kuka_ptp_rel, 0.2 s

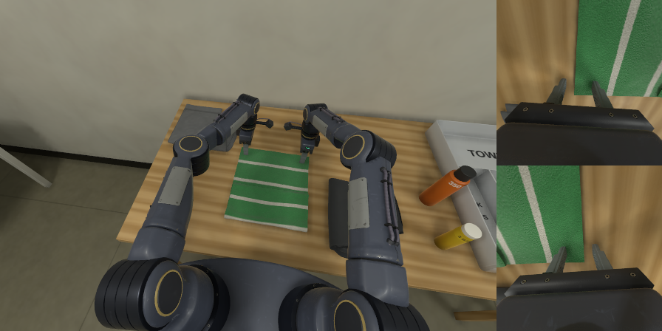R joints 0 82 9 36 -31 69 -72, 657 -139 18, -7 1 -100, 100 -5 -7, 50. L joints 5 95 64 25 -86 85 -71, 669 101 18, -7 0 -100, -100 5 7, 50. Torso joints 578. Base. Head 8 55. Camera 47 10 781, 57 8 -82, 14 -99 0

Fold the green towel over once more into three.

R: PTP_REL {A1 0.12, A2 0.72, A3 -0.06, A4 -0.57, A5 -0.02, A6 -0.21, A7 -0.14}
L: PTP_REL {A1 0.03, A2 0.37, A3 -0.18, A4 -0.15, A5 0.03, A6 -0.37, A7 -0.03}
